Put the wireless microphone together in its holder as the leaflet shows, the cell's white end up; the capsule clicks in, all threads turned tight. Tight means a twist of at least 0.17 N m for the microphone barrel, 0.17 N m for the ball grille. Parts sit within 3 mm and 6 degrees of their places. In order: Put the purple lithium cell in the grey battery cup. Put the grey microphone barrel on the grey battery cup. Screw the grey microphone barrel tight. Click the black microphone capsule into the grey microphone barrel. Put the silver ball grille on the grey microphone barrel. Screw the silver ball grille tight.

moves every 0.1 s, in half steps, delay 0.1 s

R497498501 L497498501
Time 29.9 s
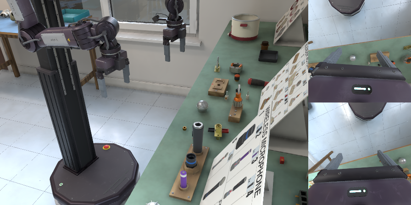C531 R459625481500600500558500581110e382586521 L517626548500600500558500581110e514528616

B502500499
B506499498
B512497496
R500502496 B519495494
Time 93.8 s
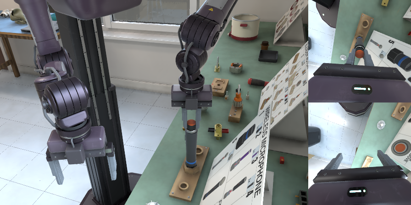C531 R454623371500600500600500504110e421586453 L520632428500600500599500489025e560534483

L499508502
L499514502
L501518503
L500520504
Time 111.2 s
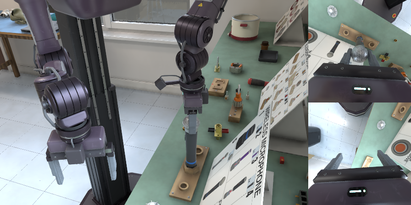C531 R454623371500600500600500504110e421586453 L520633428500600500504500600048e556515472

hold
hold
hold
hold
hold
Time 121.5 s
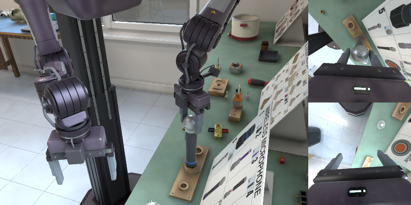C531 R454623371500600500600500504110e421586453 L520633428500600500567500426059e559539485

L498500504500410500500
L499498502500430500500e498504499
L500500504500460500500
hold
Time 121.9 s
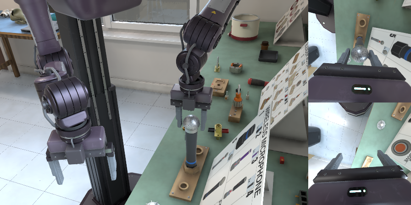C531 R454623371500600500600500504110e421586453 L520633428500600500598500478059e559539485

L499498502
L499498502500500500482
hold
hold
hold
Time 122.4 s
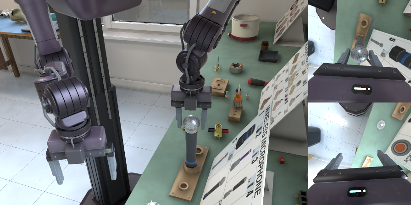C531 R454623371500600500600500504110e421586453 L520633428500600500598500481059e559539485

hold
hold
hold
hold
L499498502500526500500
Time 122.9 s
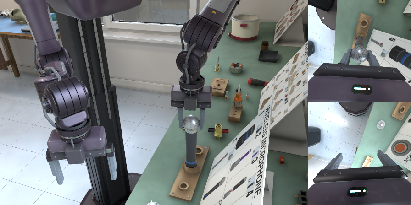C531 R454623371500600500600500504110e421586453 L520633428500600500598500480049e559539485

L499498502500554500500
L499500502500578500500
L499500502500594500500
L499500502500600500500e502470486
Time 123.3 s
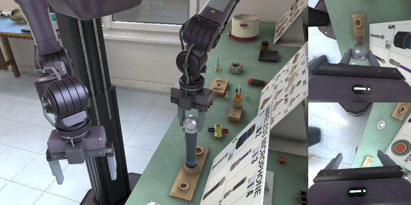C531 R454623371500600500600500504110e421586453 L520633428500600500573500432049e559536484

L499500502500600500500
L499500502500600500500
L499500502500602500500
L499500502500602500500e497468483
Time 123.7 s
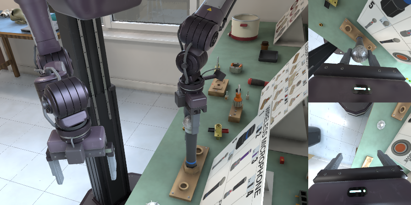C531 R454623371500600500600500504110e421586453 L520633428500600501505501400049e559530480

L499500502499602502500
L499500502499602502500
L499500502498600499500
L499500502498600499500e491466481
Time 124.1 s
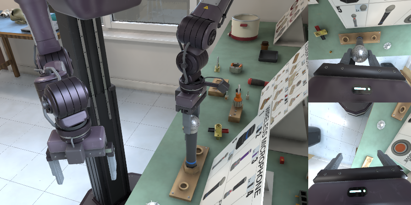C531 R454623371500600500600500504110e421586453 L520633428500600500427500432049e558523477

L499500502500602500500
L499500502499602502500
L499500502499600502500e493486490
L499500502500600500500e494492493
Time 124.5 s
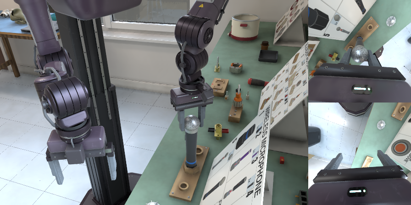C531 R454623371500600500600500504110e421586453 L520633428500600500400500492049e556517473

L499500502500602500500e498498499
L499500502499602502500e503504503
L499500502499600502500e500500500
L499500502500602500500e499502502
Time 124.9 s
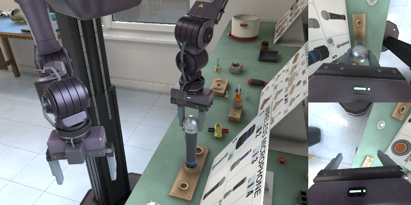C531 R454623371500600500600500504110e421587453 L520633428500600500423500564049e556516473

L499500502500602500500e500504500
Re500504496 L499500502500602500500e500502500
L499500502500598500500e499502502
L499500502500584500500
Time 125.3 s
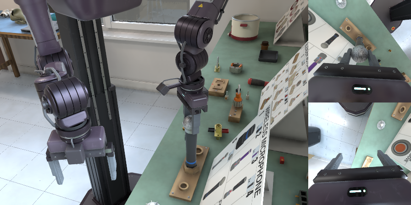C531 R454623371500600500600500504110e421586453 L520633428500600500489500599049e556517473

L499500502500564500500
L499500502500536500500
L499500502500512500500
hold
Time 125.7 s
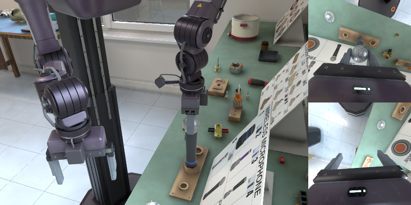C531 R454623371500600500600500504110e421586453 L520633428500600500520500598049e555514472

hold
L501500503500500500510
hold
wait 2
L499498502
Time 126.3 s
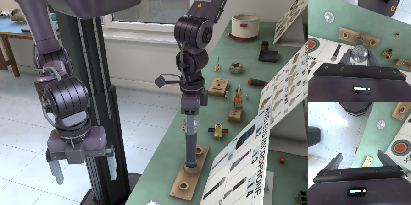C531 R454623371500600500600500504110e421586453 L520633428500600501520499598059e555514472

hold
L498498504498486499500
L498498504498460499500
L501498503500434500500
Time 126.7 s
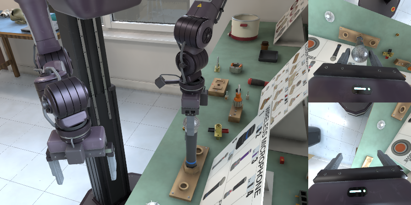C531 R454623371500600500600500504110e421586453 L520633428500600500512500599059e556516472

L501500503500414500500
L499500502500402500500
L498500504500398500500
L498500504500398500500
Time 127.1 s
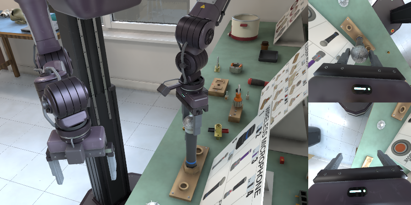C531 R454623371500600500600500504110e421586453 L520633428500600500448500585059e558523476

L501498503500398500500
L499498502500400500500
L499500502498398499500
L499500502498398499500
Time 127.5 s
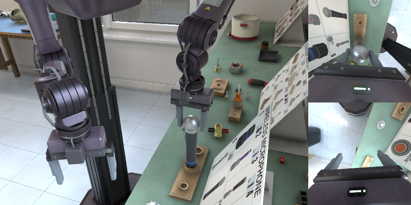C531 R454623371500600500600500504110e421586453 L520633428500600500401500514059e560530481

L501498503500398500500
L499498502500400500500
L498500504500398500500
L498500504500398500500
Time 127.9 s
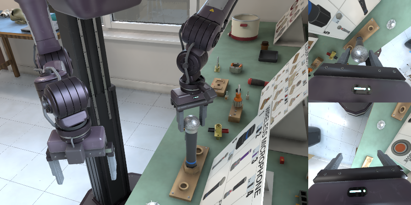C531 R454623371500600500600500504110e421586453 L520633428500600500414500449059e560536484

L499500502500398500500e497518503
L499498502500398500500e498500495
L499498502500398500500
L499498502500398500500e498498495
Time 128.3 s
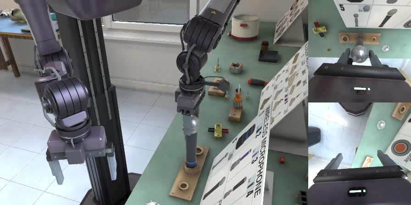C531 R454623371500600500600500504110e421586453 L520633428500600500475500403059e559539486

L498500504502398501500
L499498502500400500500e498496495
L500500504500398500500e497498497
L499498502500398500500e498496495
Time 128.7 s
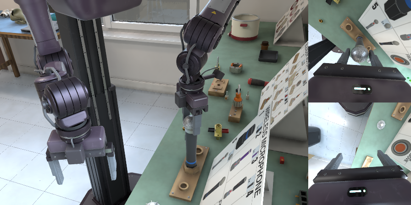C531 R454623371500600500600500504110e421586453 L520633428500600500549500413059e559538485

L499500502500398500500e497502497
L499498502500408500500e498496495
L498498504500424500500
L499498502500448500500
